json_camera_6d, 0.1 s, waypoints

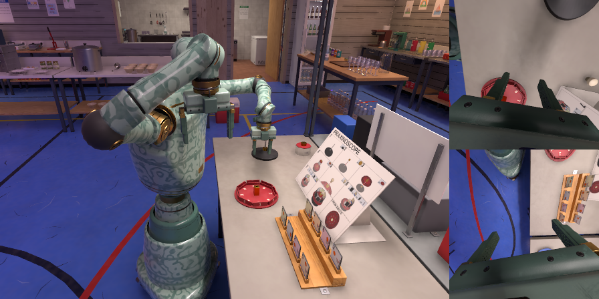R -44 -36 747, 1 90 43, 96 -13 25, 110. L 175 10 1317, -1 90 44, 100 -3 7, 60. Base. Camera 715, 0 -90 -44
{"right": {"position": [-0.044, -0.036, 0.747], "rotation": [-0.284, -0.414, 0.865, 0.959, -0.134, 0.250], "gripper": 0.110}, "left": {"position": [0.175, 0.010, 1.317], "rotation": [-0.076, -0.437, 0.896, 0.997, -0.028, 0.071], "gripper": 0.060}, "base": [0.000, 0.000, 0.000]}

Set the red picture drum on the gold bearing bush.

{"right": {"position": [-0.044, -0.036, 0.747], "rotation": [-0.288, -0.413, 0.864, 0.958, -0.135, 0.254], "gripper": 0.110}, "left": {"position": [0.153, 0.064, 1.237], "rotation": [-0.083, -0.431, 0.898, 0.997, -0.033, 0.076], "gripper": 0.060}, "base": [0.000, 0.001, 0.000]}
